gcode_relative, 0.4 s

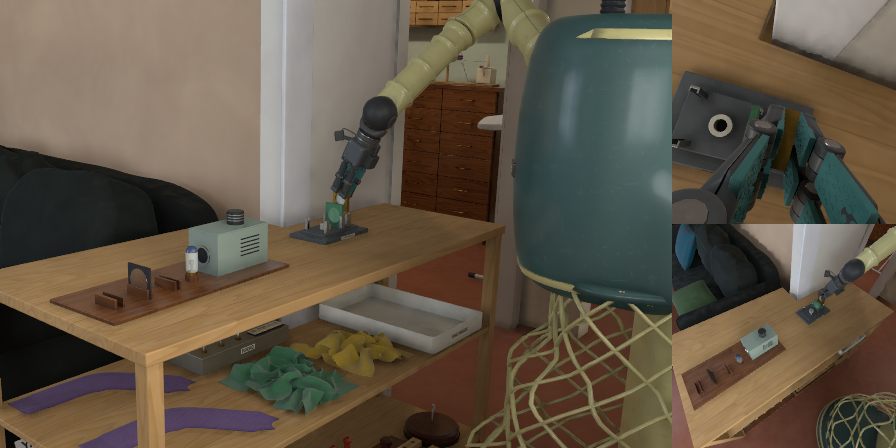R 611 -470 859, 41 -21 -89, -44 -90 1, 11. Base. Camera 282 1477 1230, 17 -96 -23, -98 -18 3

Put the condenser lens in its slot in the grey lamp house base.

G91 G1 X-0.2 Y-0.4 Z-24.7 A0.0 B0.0 C0.0 S6.4
